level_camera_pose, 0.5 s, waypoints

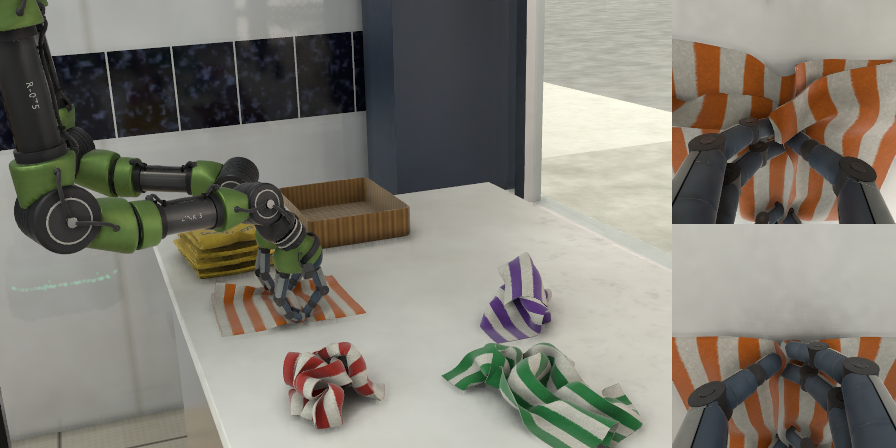R -97 628 1445, -2 100 6, -93 0 -37, 0, tips 0 -10 143, 12 9 143, -12 3 146. L -137 627 1561, 1 100 -5, 96 0 26, 0, tips 0 9 144, 12 -10 143, -12 -4 147. Base. Camera 644, -2 30 95, 100 5 0
R476657611498600506407500463000t500500500i500500500m500500500 L466657640501600495596500526000t500500500i500500500m500500500 B500500500

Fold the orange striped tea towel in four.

R476652611497600506405499468000t500520489i500493497m500482490 L466652641501600494595501531000t500479488i500509496m500521489
